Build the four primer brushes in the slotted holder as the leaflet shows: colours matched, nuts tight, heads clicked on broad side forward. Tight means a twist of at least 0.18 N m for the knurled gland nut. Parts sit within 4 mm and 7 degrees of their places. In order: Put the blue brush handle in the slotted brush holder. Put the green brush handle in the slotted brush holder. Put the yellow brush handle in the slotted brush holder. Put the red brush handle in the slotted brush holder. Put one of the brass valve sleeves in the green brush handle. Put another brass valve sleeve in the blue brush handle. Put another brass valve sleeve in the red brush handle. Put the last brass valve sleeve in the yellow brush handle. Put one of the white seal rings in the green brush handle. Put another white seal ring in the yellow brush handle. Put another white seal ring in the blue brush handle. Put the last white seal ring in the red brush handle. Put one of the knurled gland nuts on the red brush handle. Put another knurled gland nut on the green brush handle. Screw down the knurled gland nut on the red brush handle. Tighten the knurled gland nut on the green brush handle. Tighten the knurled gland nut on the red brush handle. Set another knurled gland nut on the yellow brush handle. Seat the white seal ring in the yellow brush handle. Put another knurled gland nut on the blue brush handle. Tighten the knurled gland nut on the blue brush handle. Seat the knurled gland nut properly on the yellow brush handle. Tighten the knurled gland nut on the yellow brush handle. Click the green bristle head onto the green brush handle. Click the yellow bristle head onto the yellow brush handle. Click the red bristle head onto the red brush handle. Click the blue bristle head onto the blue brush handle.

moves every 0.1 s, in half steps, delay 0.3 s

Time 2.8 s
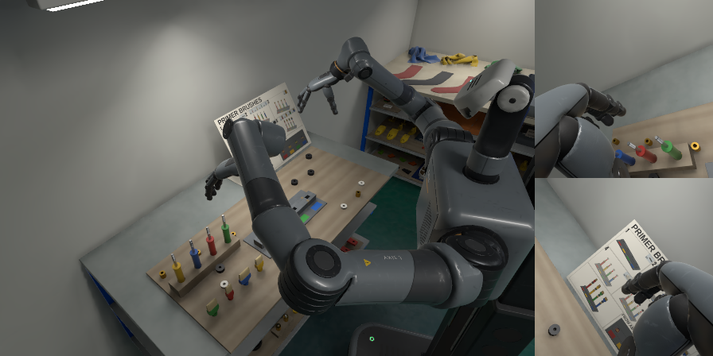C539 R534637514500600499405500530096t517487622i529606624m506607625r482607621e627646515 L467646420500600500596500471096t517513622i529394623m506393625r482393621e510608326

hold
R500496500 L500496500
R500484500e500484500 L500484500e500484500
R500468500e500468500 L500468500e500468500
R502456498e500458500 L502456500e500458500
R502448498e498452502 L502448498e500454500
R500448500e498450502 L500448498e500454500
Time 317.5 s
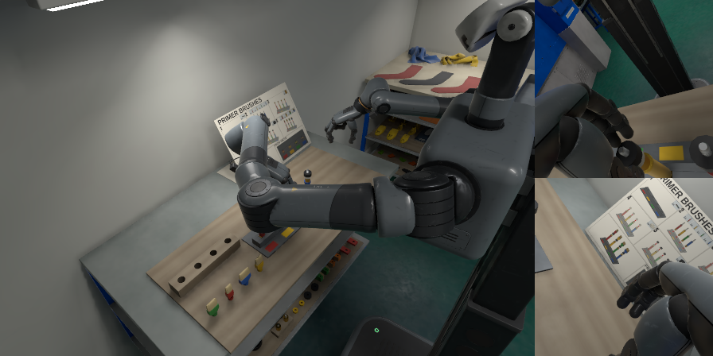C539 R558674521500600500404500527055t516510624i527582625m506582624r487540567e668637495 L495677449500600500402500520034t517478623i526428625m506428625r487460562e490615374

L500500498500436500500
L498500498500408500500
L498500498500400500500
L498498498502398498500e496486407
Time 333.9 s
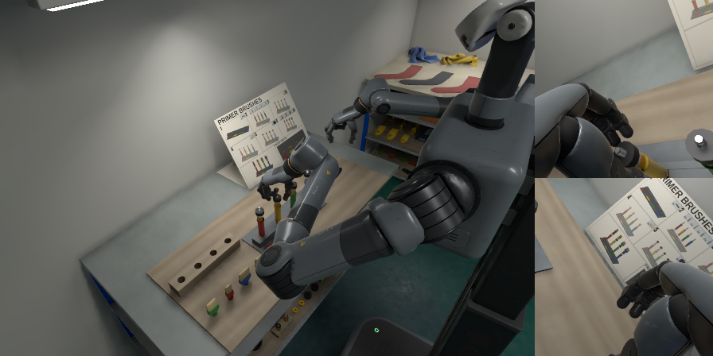C539 R558674522500600500404500527055t516510624i527582624m506582624r487540567e668637495 L495677450500600501599500483034t517479623i526428624m506428624r487460566e499644357

hold
hold
L500502500500498500500t500495500i500504500m500505500
L498502498
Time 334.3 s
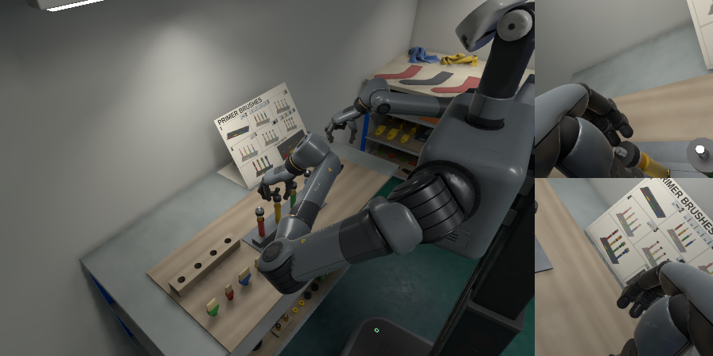C539 R558673521500600500404500527055t516510624i527582624m506582624r487540567e668637495 L495677449500600500599500485034t517479623i526428624m506428624r487460566e499644358

L499502496i500504500m500505500
Lt500496500i500504500m500505500
Lt500496500i500504500m500505500
Li500504500m500505500
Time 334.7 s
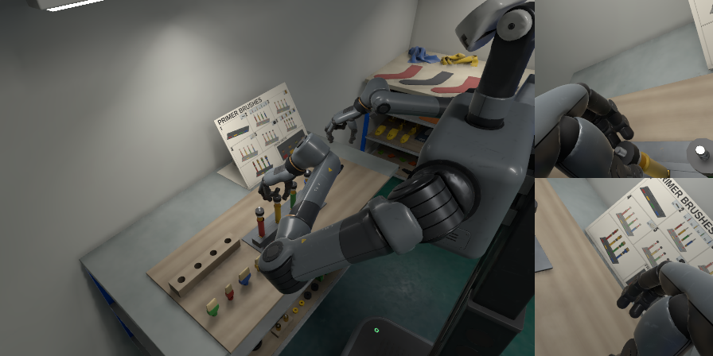C539 R558674521500600500404500527055t516510624i527582624m506582624r487540567e668637495 L495677449500600500599500486026t517475623i525432624m506432624r487460566e500644358

Lt500501500i500505500m500499500
L500500500500502500500t501493498i500503499m500503498
L500500500500510500500t502479494i499508497m500509496r500500498
L500500500500522500500t504468488i499513495m500515494r500500497
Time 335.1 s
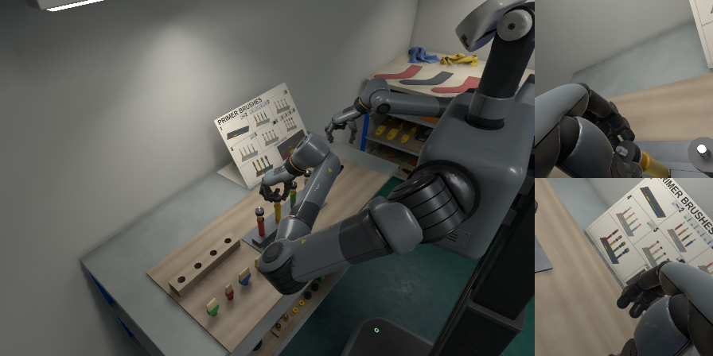C539 R558674521500600500404500527055t516510624i527582624m506582624r487540567e668637495 L495677449500600500599500486022t517474624i525436625m506435625r487460566e500644358

L500500500500542500500t502475491i499511496m500512495
L500500500500560500500r500500497
L500500500502570500500t502475491i499513496m500514495r500500497e484462438
L500500500502572498500t503472489i499514495m500515494
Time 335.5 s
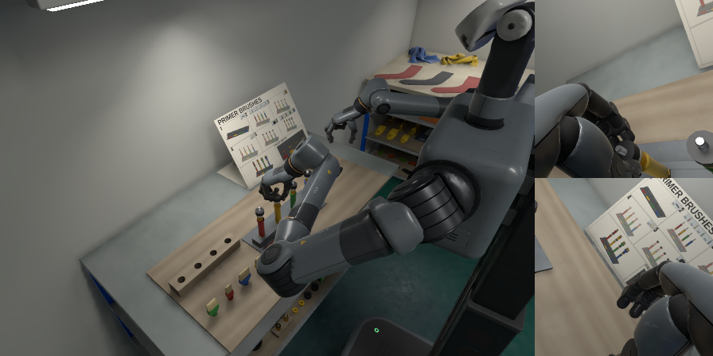C539 R558674521500600500404500527055t516510624i527582624m506582624r487540567e668637495 L495678449500600500595500468018t517470623i525436624m506436624r487460564e498642353

L500500502500570498500t503469487i499516495m500517493r500500497
L500500502500570500500t504467486i499516494m500517492
L498500502502570500500r500499497
L498500502502570498500i499516494e489450473
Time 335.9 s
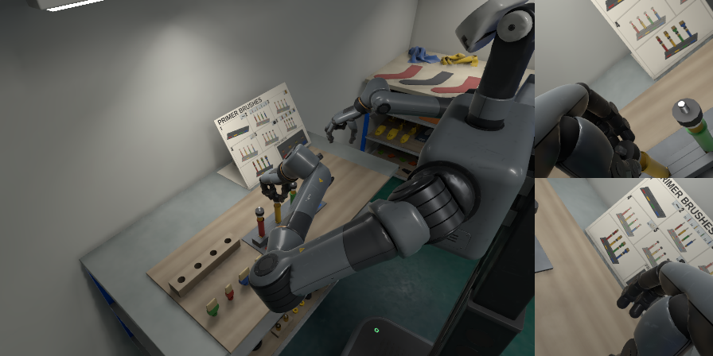C539 R558674521500600500404500527055t516510624i527582624m506582624r487540567e668637496 L495678449500600499566500425017t517470623i525437624m506436624r487460561e495634341

L498500502502570498500
L498500502500568498500r500499498
L498500502500560498500
L500500502502550500500
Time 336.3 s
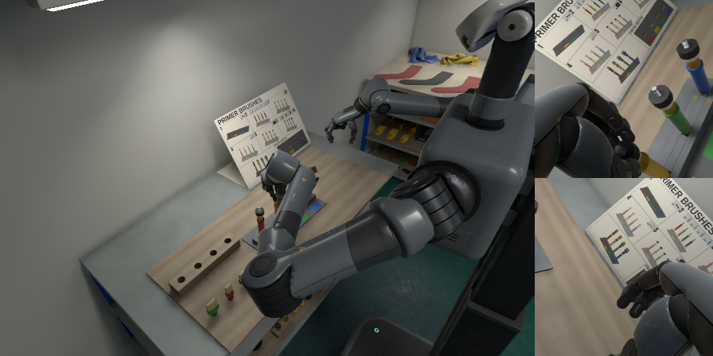C539 R558673521500600500404500527055t516510624i527582624m506582624r487540567e668637496 L495678449500600500526500403017t517470623i525437624m506436624r487459558e494627336

L500500500502544500500
L500500500500542498500
L500500502500542498500
L500500502500542500500t500467486r500499500
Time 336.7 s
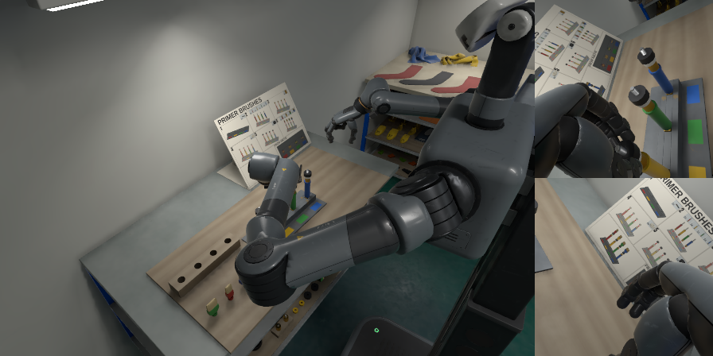C539 R558674521500600500404500527055t516510624i527582624m506582624r487540567e668637496 L495678450499600500484500401017t519470623i525437624m506437624r487458556e491619337

L500500502500544500500
L500500502500542500500
L500498502500526500500
hold
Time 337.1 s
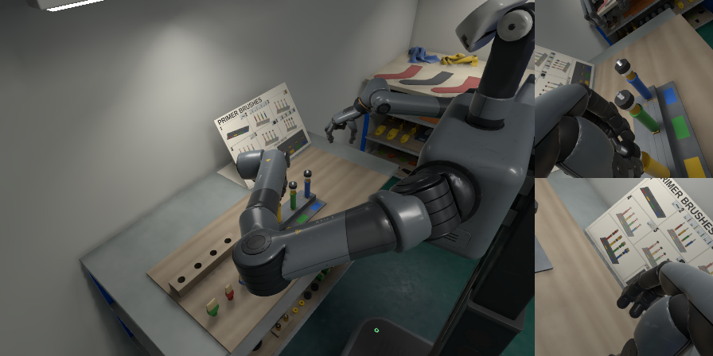C539 R558674521500600500404500527055t516510624i527582624m506582624r487540567e668637496 L494678449500600500452500412017t520470623i525436624m506437624r486457556e490618342

hold
L502500502t498467486i499517494m500515493
Le506526501
Le516560501
L502498502e524576503
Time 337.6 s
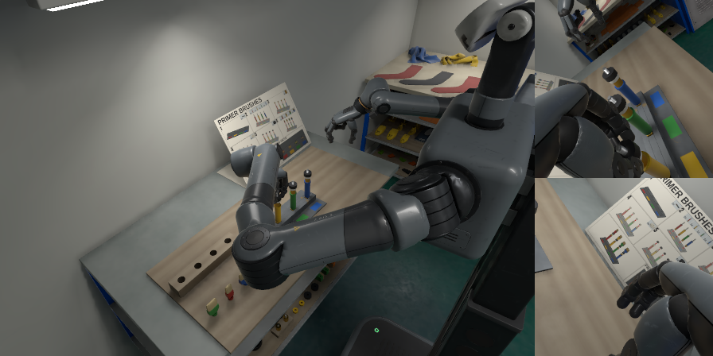C539 R558674521500600500404500527055t516510624i527582625m506582624r487540567e668637496 L494678449500600500443500418017t520470623i525436624m506437624r486457556e490618344

Lt497467486e529580508
L499498504e532578512
Le537578520
Le542576525
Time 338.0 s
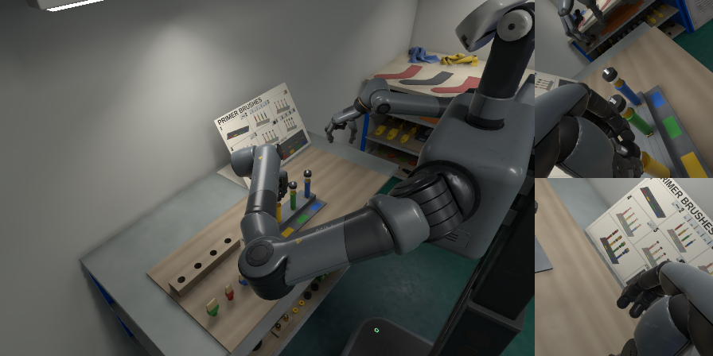C539 R558673521500600500404500527055t516510624i527582624m506582624r487540567e668637496 L494678449500600500443500418017t520470623i525436624m506437624r486457556e493628344

L499496504502502500500e547574532
Le543558531
L500498502t496468486
hold
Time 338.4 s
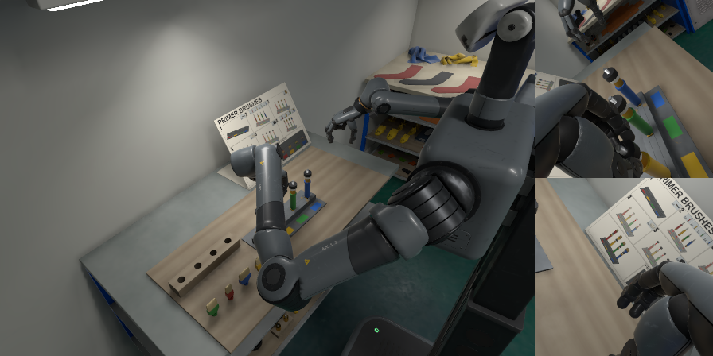C539 R558674521500600500404500527055t516510624i527582624m506582624r487540567e668637496 L494678449500600500443500418017t519470623i525436624m506437624r486457556e500645348

hold
L500494502t497477491i499512496m500511495
Lt499493498i500504499m500504499
L500494502t501501500i500499500m500499500
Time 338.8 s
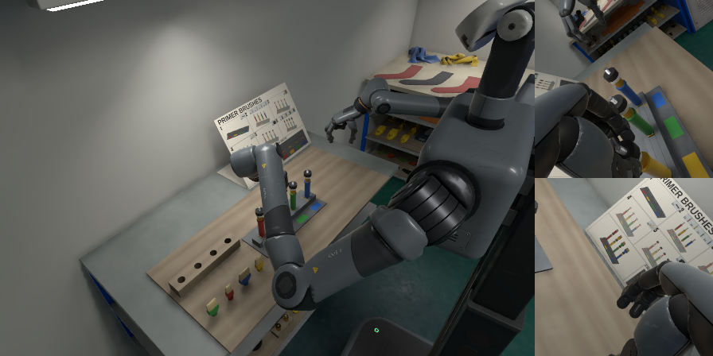C539 R558673521500600500404500527055t516510624i527582624m506582624r487540567e668637496 L494678449500600500443500418017t518470623i525436624m506437624r486457556e506652351

Lt500501500i500499500
Lt499501500i500498500m500498500
L500498500500498500500t499501500i500498500m500498500
L500498500500478500500t499506500i501494500m500494500r500501502
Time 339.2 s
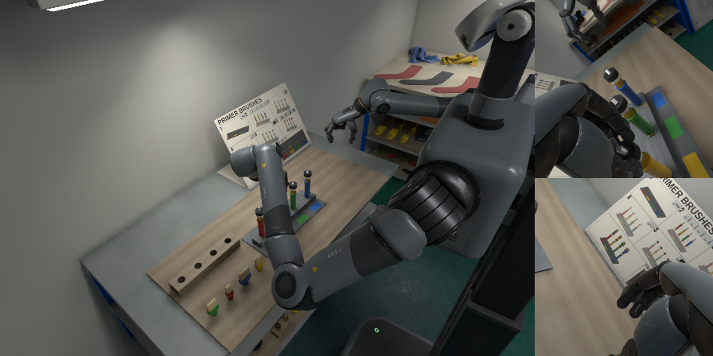C539 R558674521500600500404500527055t516510624i527582624m506582624r487540567e668637495 L494678449500600500443500418020t519472623i525435625m506436625r486457556e506652351

L500500498500454500500t499507500i501494500m500493499r500502506
L502500498500444500500t499505500i500496500m500495500r500503506e527526475
L502496498500448500500t499501500m500498500r500502507
L500476498500466500500r500501505
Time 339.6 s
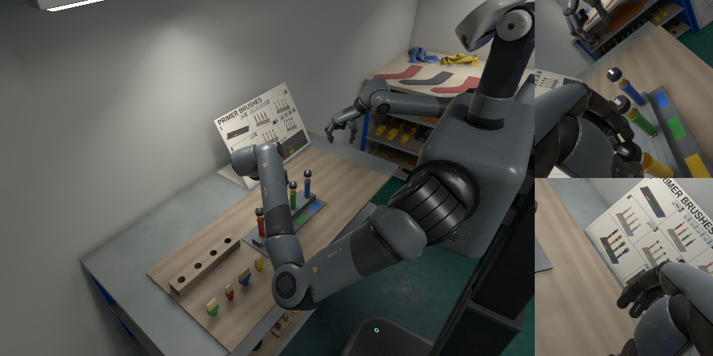C539 R558674521500600500404500527055t516510624i527582624m506582624r487540567e668637495 L494677450500600500452500412028t518476623i526430625m506431625r486458557e508654349

L500456492500484500500
L494454468500488500500
L490464439500484500500r500500501
L484484413500476500500
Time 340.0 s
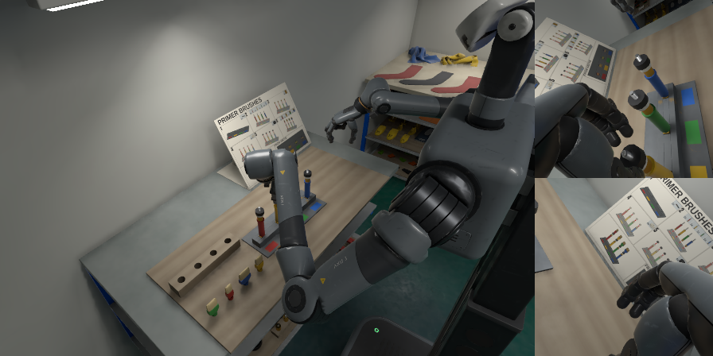C539 R558674521500600500404500527055t516510624i527582624m506582624r487540567e668637495 L494673449500600500482500402034t517479623i526428625m506428625r487460565e510656346

L477502400500470500500
L469516400498468498500e551508416
L462524405498466498500e560508424
L457530410498464500500e560506432
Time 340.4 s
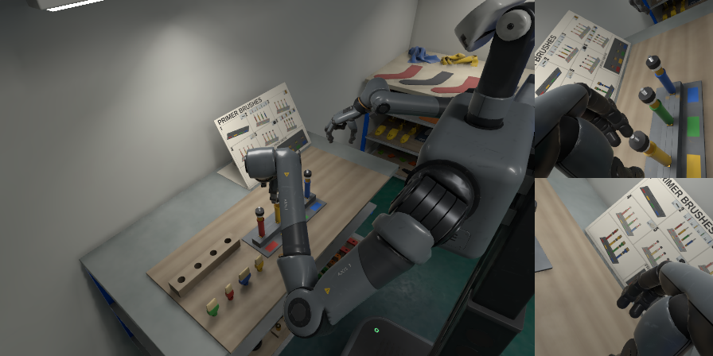C539 R558674521500600500404500527055t516510624i527582625m506582624r487540567e668637495 L492667435500600501498501400034t517478623i526428625m506428625r487460566e515656331

L452532413498464500500
L447534416500464500500
L445534418500462500500
L442534421498462500500
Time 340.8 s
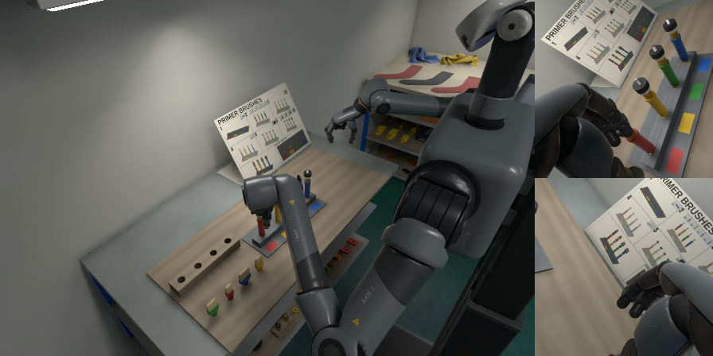C539 R558674521500600500404500527055t516510624i527582624m506582624r487540567e668637496 L483673414500600500524500403034t517478623i526428625m506428625r487460566e528658316

L437536424498464500500
L435538426498464502500
L431538425498466502500
L431536427500470500500
